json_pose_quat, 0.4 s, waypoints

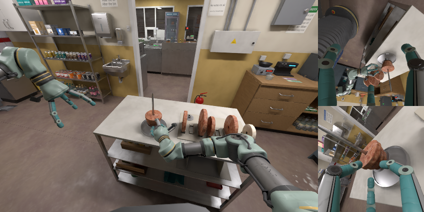R 646 -16 132, 95 20 -22, -20 -14 -97, 46, tips 0 -31 146, 27 15 147, -27 16 147. L 545 352 332, -1 -38 -93, 76 59 -25, 142, tips 0 82 147, 71 -41 147, -71 -41 147. Base. Camera 115 -2 649, 82 -4 -57, -5 -100 0
{"right": {"position": [0.646, -0.016, 0.132], "rotation": [0.464, -0.629, 0.465, -0.415], "gripper": 0.046, "thumb": [0.000, -0.031, 0.146], "index": [0.027, 0.015, 0.147], "middle": [-0.027, 0.016, 0.147]}, "left": {"position": [0.545, 0.352, 0.332], "rotation": [0.077, 0.415, 0.890, -0.175], "gripper": 0.142, "thumb": [0.000, 0.082, 0.147], "index": [0.071, -0.041, 0.147], "middle": [-0.071, -0.041, 0.147]}, "base": [0.000, 0.000, 0.000]}

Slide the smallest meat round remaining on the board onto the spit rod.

{"right": {"position": [0.627, -0.098, 0.142], "rotation": [0.490, -0.472, 0.637, -0.364], "index": [0.028, 0.015, 0.146]}, "left": {"position": [0.545, 0.351, 0.332]}}
